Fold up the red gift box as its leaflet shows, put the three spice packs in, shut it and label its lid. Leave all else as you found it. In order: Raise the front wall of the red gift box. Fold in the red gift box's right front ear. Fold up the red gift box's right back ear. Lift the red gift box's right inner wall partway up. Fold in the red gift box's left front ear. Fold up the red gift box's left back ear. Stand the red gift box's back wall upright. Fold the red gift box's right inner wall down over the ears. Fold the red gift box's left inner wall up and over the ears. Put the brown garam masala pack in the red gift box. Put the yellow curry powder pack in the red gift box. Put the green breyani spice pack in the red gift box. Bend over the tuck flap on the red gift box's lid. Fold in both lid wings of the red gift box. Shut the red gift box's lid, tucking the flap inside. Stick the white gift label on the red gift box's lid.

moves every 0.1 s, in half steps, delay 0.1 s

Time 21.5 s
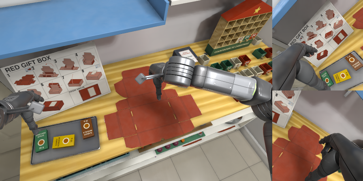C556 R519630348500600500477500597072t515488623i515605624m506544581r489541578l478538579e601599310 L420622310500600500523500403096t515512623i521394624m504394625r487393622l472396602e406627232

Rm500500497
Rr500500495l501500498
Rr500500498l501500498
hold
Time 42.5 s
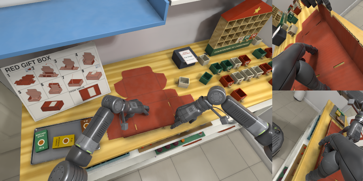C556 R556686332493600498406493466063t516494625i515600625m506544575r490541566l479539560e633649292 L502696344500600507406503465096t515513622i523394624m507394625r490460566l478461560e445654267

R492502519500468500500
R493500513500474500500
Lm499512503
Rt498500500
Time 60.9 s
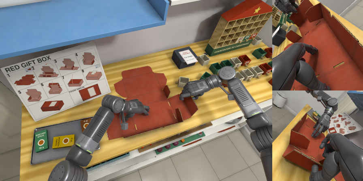C556 R564679360465594497409465477031t515515607i516578607m506544574r490540566l479539560e624647299 L502696344500600507406503465096t515512622i523394624m506394625r490460566l478461560e445654267

hold
R496502502 Lm499506502
hold
hold
hold
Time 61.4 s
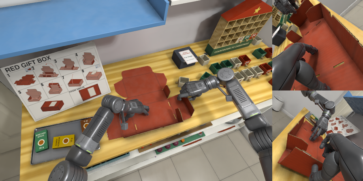C556 R562679359461592496411461477031t516515607i516578607m506544574r490540566l479539560e623649298 L502696344500600507406503465096t515512622i523394624m506394625r490460566l478461560e445654267

R496506502498500502500i501495500
R494514501
R498520502t500500501i501495500
R502520502500498498500i500495500
R504514502501498494500i500495500
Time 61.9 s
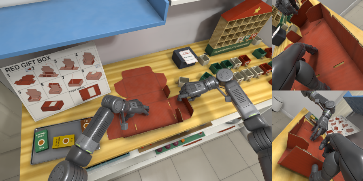C556 R562681359460592495411460477028t516515608i517573607m506544574r490540566l479539560e622650298 L502696344500600507406503465096t515512622i523394624m506394625r490460566l478461560e445654267

R504510502501498492500i500495500
R502508504501498490500i501495500
R502508504501498490500t500499500i501495500
R502506504501498490500i501495500
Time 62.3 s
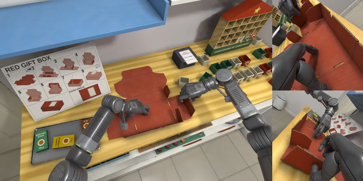C556 R563683360466594496409466476025t516515608i517566608m506544574r490540566l479539560e621648299 L502696344500600507406503465096t515512622i523394624m506394625r490460566l478461560e445654267

R504506504499498490500i500495500 Lt500496501
R504506504499498490500i500495500
R502506504501498492500i500495500
R502506502501498492500i501495500
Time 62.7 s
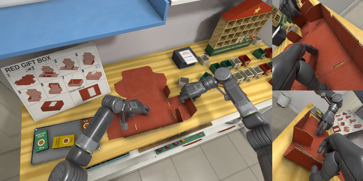C556 R565684360472596495407472474024t516514608i518560608m506544574r490540566l479539560e620647300 L502696344500600507406503465096t515512622i523394624m506394625r490460566l478461560e445654267

R504506502501498490500i500495500
R504506504499498490500i500495500
R504506504499498490500i501495500
R502506504501498492500t499502500i500499499
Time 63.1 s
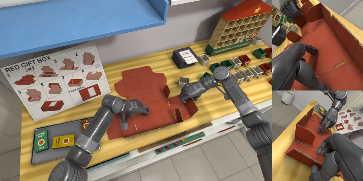C556 R566686361479598495406478473021t516514608i519555608m506544574r490540566l479539560e619646301 L502696344500600507406503465096t515512622i523394624m506394625r490460566l478461560e445654267

R502504504501498492500t500507500i501497497m500500499r500500498l500500499 Lm499506501
Rt500512499i501493495m500500497r500500497l500500497
Rt501515497i502490493r500500497l501500497
Ri501492495m500500497r500500497l501501497 Lm499506502
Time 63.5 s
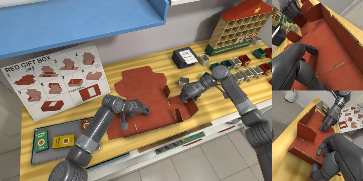C556 R567686361483598495406483472009t516523608i520549604m506544572r490540564l479539558e619645302 L502696344500600507406502465096t515512622i523394624m506394624r490460566l478461560e445654267

Rt502512494i502490496m500500497r500500497l501501498
Rt501513494i501492498m500500497r500500497l500500498
R494502499m500500497r500500497l500500498 Lm499506503
Rt501512492i502492496m500500497l500500498
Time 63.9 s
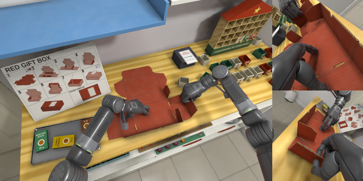C556 R568686362484599496406483472000t517530609i521544603m506544568r490541561l479540555e619645302 L502696344500600507406502465096t515512622i523394624m506394624r490460566l478461560e445654267

R494502499500500500500t501511491i502491493m500500497r500501497l500501498
Rm500500497r500501497l500501498
Rm500500497l500501498
Rm500501498r499501498
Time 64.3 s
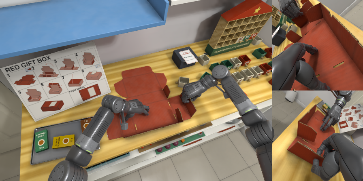C556 R568686362484599496406483472000t517531609i520545604m506544565r490542558l479541552e619645302 L502696344500600507406503465096t515512623i523394624m506394625r490460566l478461560e445654267

hold
hold
hold
R484482496501500490500
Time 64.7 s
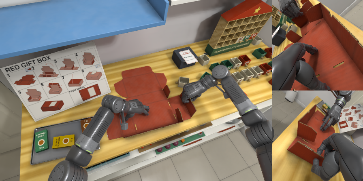C556 R568686362484599496406483472000t517531609i520545604m506545563r490542556l478541551e619645302 L502696344500600507406503465096t515512623i523394624m506394625r490460566l478461560e445654267

R473462493504500480500
R459456489509500475500
R451462487509500471500e493472513 Lm500506503
R443470484509500469500
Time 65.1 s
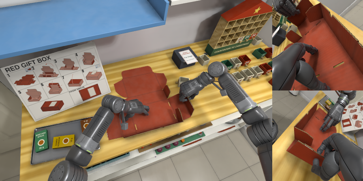C556 R562679360501600501404501471000t517531609i520546605m506545563r490542556l478541551e619640304 L502696344500600507406503465096t515512623i523394624m506393625r490460566l478461560e445654267

R437478483509500469500i503489491r500501499
R435486483509500469500
R435492483507500471500 Lm499506502
R437500483507500475500t500509491i503488490
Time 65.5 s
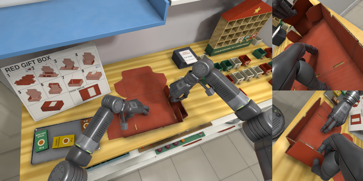C556 R551675357523597508407524473000t517531609i520547606m506545563r490543556l478541551e611636307 L502696344500600507406503465096t515511623i523394624m506393626r490460566l478461560e444654267

R443508484506500479500 Lt501497500
R459512487504500484500
R477510493501500492500
R513502505495500508500 Lt501496501m499507502
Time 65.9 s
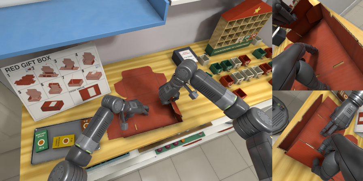C556 R543675354535593512411537474000t517531609i520547606m506546563r490543556l478541551e603634309 L502696344500600507406503465096t515511622i523394624m506393625r490460566l478461560e445654267

R549496515491498523500t500509492i503487489
R570496522488500533500
R576500522488500535500 Lm499508502
R576510524488500537500i503487489
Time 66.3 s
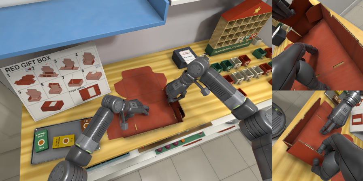C556 R554674357517598506406518472000t518532609i520546605m506545562r490543556l478541551e613637306 L502696344500600507406503466096t515512622i523394624m506394625r490460566l478461560e445654267

R578518525488500537500e549516479
R572522522488500535500
R560522519491500531500
R535514512494500519500
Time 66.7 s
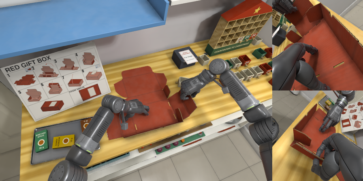C556 R567678361492600498405491471000t518532609i520546604m506545563r490543556l478541551e621640303 L502696344500600507406503466096t515512622i523394624m506394625r490460566l478461560e444654267

Lm499507502
hold
R502494500
Rt499508492
hold
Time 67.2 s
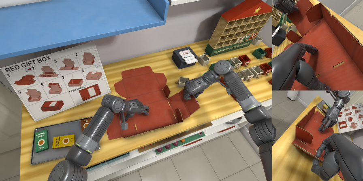C556 R569679362488599497405488471000t518532609i520546604m506545563r490543556l478541551e621641303 L502696344500600507406503466096t516512622i523394624m506393625r490460566l478461560e445654267

hold
Rt499507495i502489494
Rt499502501i499501509m500495508r500500501 Lt500495501
Rt499485513i497526522m499504537r500498502l500500501
Rt494467514i499550521m497539559r500499503
R498498502t499464510i502550509m503562549r500499506l500499504
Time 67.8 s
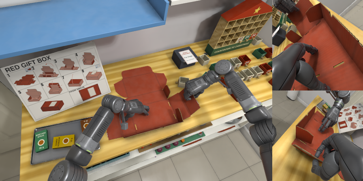C556 R569679362488599497405488471003t517528614i519552617m504540576r490542557l478541551e621641303 L502696344500600507406502466096t515512622i523394624m506393625r490460566l478461560e445654267

Rt501476501i503525499m503555523r500499505l501498507
R496500502500500500500t501488498i503512497m500522503r500500503
Rt500493498i503508497m499511499r500500502
Rr500500502
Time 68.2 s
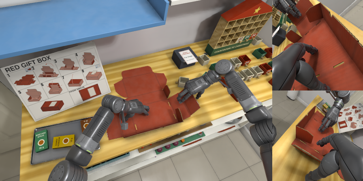C556 R569679362488599497405488471094t515491624i522600626m507600626r490541563l479539558e621641303 L502696344500600507406503466096t515512622i523394624m506393625r490460566l478461560e445654267

Rr500500502l500500501
Rr500500502
hold
Rr500499501 Lm499508503
hold
R498492502 L492524495t500492503i500506501m500507501
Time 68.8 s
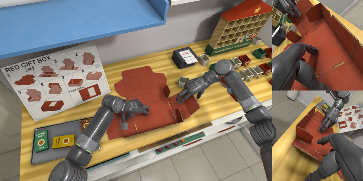C556 R569679362488599497405488471096t515488623i523602626m506607625r490541566l478539560e621641303 L502696344500600507406503466096t515512622i523394624m506393625r490460566l478461560e445654267

R494454499 L490488495t500493502m500506500
R484416496500502498500 L489444491t500494502
R454418481503504492500 L484404484496498502500m500505500
R420446461503506488500 L481394468494500497500m500502500
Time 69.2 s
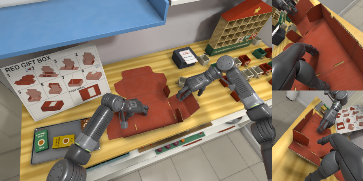C556 R567668362489599497404489472096t515488623i523602626m506607625r490540566l478539560e621637304 L501689344498600505406500465091t515506624i523400625m506399625r490460566l478461560e442650268

R399478451504508486500e481498508 L488412444492502495500e463468488
R394500454504508486500 L502434426494506495500
R398526461503506490500 L520466412497510494500
R405550466 L535492403499512494500
